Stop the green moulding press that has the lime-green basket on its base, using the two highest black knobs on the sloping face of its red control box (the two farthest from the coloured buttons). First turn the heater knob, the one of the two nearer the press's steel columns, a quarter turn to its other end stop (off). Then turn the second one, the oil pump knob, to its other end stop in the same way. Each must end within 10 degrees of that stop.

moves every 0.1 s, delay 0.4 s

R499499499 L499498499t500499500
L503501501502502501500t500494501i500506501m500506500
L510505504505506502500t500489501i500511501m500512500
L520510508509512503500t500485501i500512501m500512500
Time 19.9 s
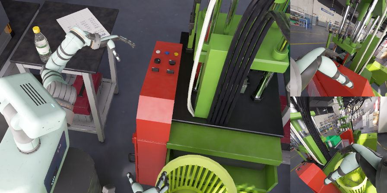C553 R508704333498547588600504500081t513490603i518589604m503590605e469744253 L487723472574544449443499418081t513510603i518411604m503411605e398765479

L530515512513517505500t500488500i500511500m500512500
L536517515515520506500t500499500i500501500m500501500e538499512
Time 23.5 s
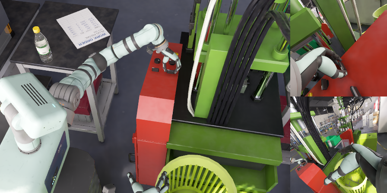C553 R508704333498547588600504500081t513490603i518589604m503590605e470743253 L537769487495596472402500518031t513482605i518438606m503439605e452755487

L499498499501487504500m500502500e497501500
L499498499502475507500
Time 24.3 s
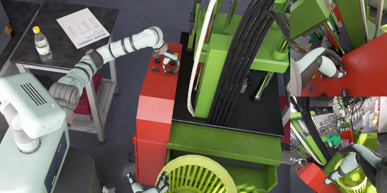C553 R508704333498547588600504500081t513490603i518589604m503590605e469743253 L537769487495596472408485464025t511480604i519439605m503444604e448748490

L498498501502457512500t501496499i500504499m500499500
L498498501502467509500t500501500i501500500
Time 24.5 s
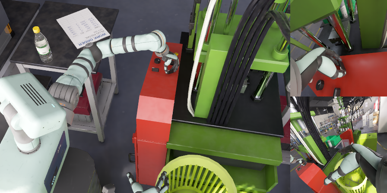C553 R508704333498547588600504500081t513490603i518589604m503590605e469743253 L537769487494596473424478439025t511479604i519439605m503445604e448743491

L498498500502482505500t499501500i501499500m500497501
Lt499501500i500498500m500497501
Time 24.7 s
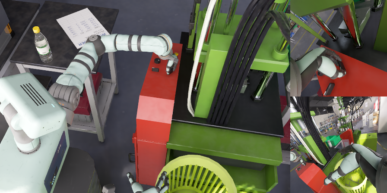C553 R508704333498547588600504500081t513490603i518589604m503590605e470743253 L537769487495596472455473415024t511479604i518438605m503446603e453732491

Lt500501500i500497500m500496500
Lt500505500i500494500m500492500
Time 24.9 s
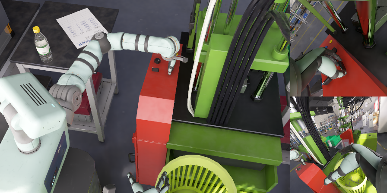C553 R508704333498547588600504500081t513490603i518589604m503590605e469743253 L537769487495596472490472405027t512481604i518438605m503445604e462725488

Lt501509500i500494500m500490501
Lt501507500i499497500m500492501
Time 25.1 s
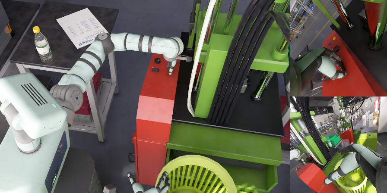C553 R508704333498547588600504500081t513490603i518589604m503590605e469743253 L537769487495596473495473404029t511482604i519437605m503443604e463725487

Lt501504500i499499500m500495501
L499499499t501501500
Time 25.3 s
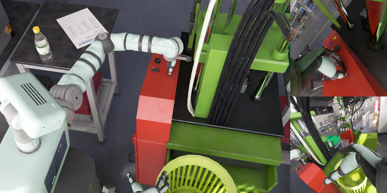C553 R508704333498547588600504500081t513490603i518589604m503590605e469743253 L537769487495596473495473404034t511484604i519435605m503440604e463725487

L499499499
hold
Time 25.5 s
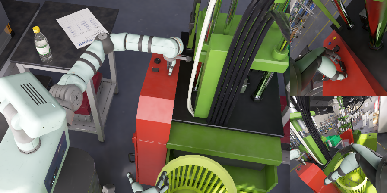C553 R508704333498547588600504500081t513490603i518589604m503590605e469743253 L537769487495596473495473404044t512489604i519431605m503434605e463725487

hold
L499492501500503499500
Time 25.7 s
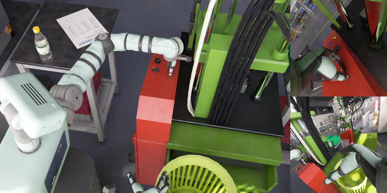C553 R508704333498547588600504500081t513490603i518589604m503590605e469743253 L537770487495596473495473404046t512490604i518431605m503432605e463726487

L498486503499509497500
L495484504498519494500e482496507
L492485504498529492500e473498509
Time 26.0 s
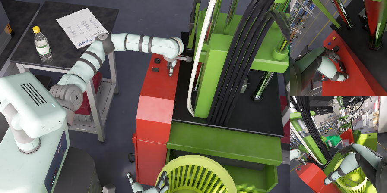C553 R508704333498547588600504500081t513490603i518589604m503590605e469743253 L537770487495596473495473404046t512490604i518431605m503432605e463726487

Re500499500 L488488503498535490500e468511511
L484492502498536489500e468535510
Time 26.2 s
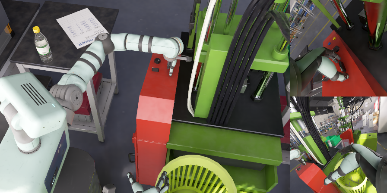C553 R508704333498547588600504500081t513490603i518589604m503590605e469743253 L537768488495596473491472404046t512490604i518431605m503432605e462724488

L479494505498538489500e469551506
L474496506498543488500e473558499
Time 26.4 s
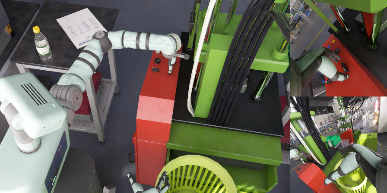C553 R508704333498547588600504501081t513490603i518589604m503590605e469743253 L537765489495596472473472408046t512490604i518431605m503432605e456723490

L472500505498546487500e478556493
L475504502498546487500e488544490
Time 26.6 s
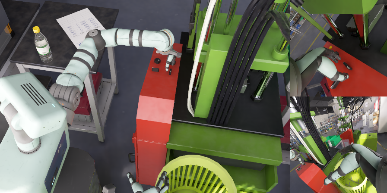C553 R508704333498547588600504500081t513490603i518589604m503590605e469743253 L535763489495596472453473416046t513490604i518431605m503432605e452725491

L481508499498543488500e498534489
L489512496498536491500e506524490
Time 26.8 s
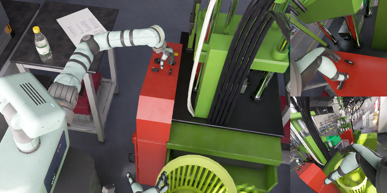C553 R508704333498547588600504500081t513490603i518589604m503590605e469743253 L531762490495596472429477433046t513490604i518431605m503432605e445736493

L496513494498526494500t500495500i500504500m500505500
L498512495499513497500t500489500i500510500m500510500
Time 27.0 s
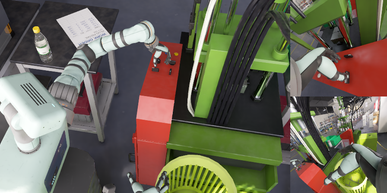C553 R508704333498547588600504501081t513490603i518589604m503590605e469743253 L523762492496596473405487470046t513490604i518431605m503431605e438753490

L498508496t500488500i500512500m500512500
Lt500496500i500502500m500501500
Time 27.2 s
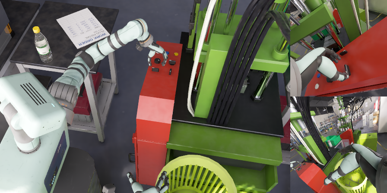C553 R508704333498547588600504500081t513490603i518589604m503590605e469743253 L520764492496596473400494494046t513490604i518431605m503431605e437757489

Lt501492499i500505499m500500499
L499499499t502485496i499510497m501502498
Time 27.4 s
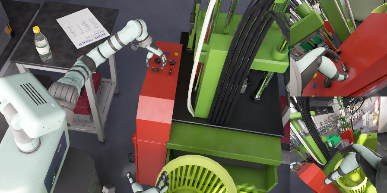C553 R508704333498547588600504500081t513490603i518589604m503590605e469743253 L519768491496596473401500517042t513488604i518433605m503434605e439761487

Lt502483495i499512497m501505498
L499498499500496501500t502481494i499515496m501508498
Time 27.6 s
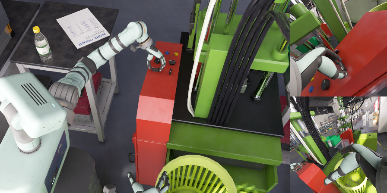C553 R508704333498547588600504500081t513490603i518589604m503590605e469743253 L519769491495596473402501518029t512482605i518439606m503441606e439762487

L499498499501484505500t502482495
L499498499501470509500t502482495m500505499e489494504
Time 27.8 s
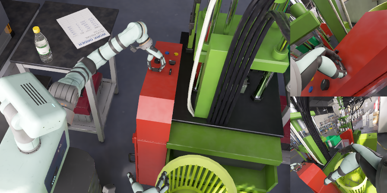C553 R508704333498547588600504500081t513490603i518589604m503590605e469743253 L519769491495596473402500518030t512481604i518438606m503439605e439762487

L499498499502459512500m500501500
L499498499503452513500e491472512
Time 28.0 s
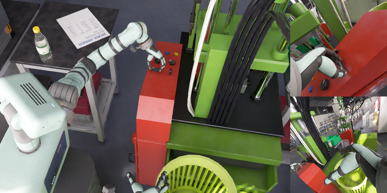C553 R508704333498547588600504500081t513490603i518589604m503590605e469743253 L519769491495596473401500517027t513480604i518439605m503441604e439762487

L499498499503449514500t505481495i499515496m500499501
L499499500502449514500
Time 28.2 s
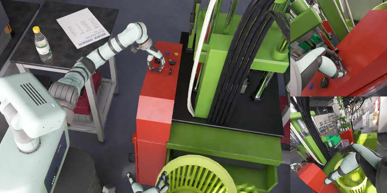C553 R508704333498547588600504500081t513490603i518589604m503590605e469743253 L519769491495596473400497507025t512479604i518439605m504445604e437761487

L499499500502449514500
L499498500503453513500t502489497i499510498
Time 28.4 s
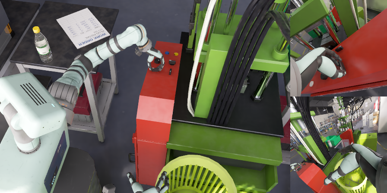C553 R508704333498547588600504500081t513490603i518589604m503590605e469743253 L519769490494596472407485468024t511479604i518439605m504446603e434755490

L499498500503460511500t500498500i500502500e529443494
L498498500502471508500t499501500i500499500
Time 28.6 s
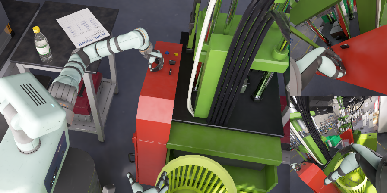C553 R508704333498547588600504500081t513490603i518589604m503590605e469743253 L519769490495596472428477434024t511479604i519439605m504445604e435742493

L498498500501485503500t499501500i500498500m500498500
Lt499501500i500498500m500497500
